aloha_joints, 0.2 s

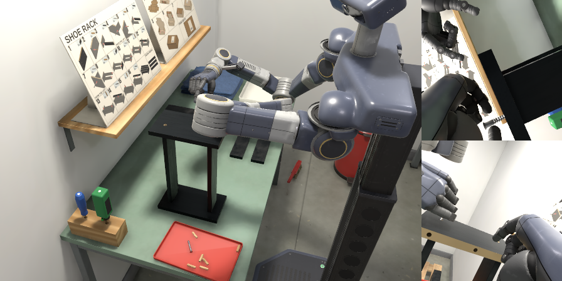R joints 36 48 -43 79 108 -78 -52, 510 -54 385, -5 71 -71, 24 70 68, 55, tips 15 -1 124, 15 94 125, 6 44 74, -10 41 66, -21 39 60. L joints 13 100 -110 131 24 -112 44, 436 105 394, 67 66 -34, -70 72 1, 10, tips 18 -30 106, 18 -64 108, 6 -44 72, -10 -41 62, -22 -39 58. Torso joints 710. Base. Camera 153 1005 1093, 23 -75 -62, -96 -30 0
[0.226, 1.747, -1.917, 2.281, 0.411, -1.960, 0.764, 0.10, 0.018, -0.030, 0.106, 0.018, -0.064, 0.108, 0.006, -0.044, 0.072, -0.010, -0.041, 0.062, -0.022, -0.039, 0.058, 0.623, 0.829, -0.751, 1.383, 1.880, -1.360, -0.900, 0.57, 0.015, -0.001, 0.124, 0.015, 0.094, 0.125, 0.006, 0.044, 0.074, -0.010, 0.041, 0.066, -0.021, 0.039, 0.060, 0.710, 0.000, 0.000, 0.000]

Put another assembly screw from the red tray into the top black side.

[0.226, 1.747, -1.917, 2.281, 0.412, -1.960, 0.764, 0.10, 0.018, -0.029, 0.106, 0.018, -0.064, 0.108, 0.006, -0.044, 0.074, -0.010, -0.041, 0.064, -0.021, -0.039, 0.060, 0.623, 0.829, -0.751, 1.383, 1.880, -1.360, -0.901, 0.57, 0.015, -0.001, 0.124, 0.015, 0.095, 0.125, 0.006, 0.044, 0.074, -0.010, 0.041, 0.067, -0.021, 0.039, 0.060, 0.710, 0.000, 0.000, 0.000]
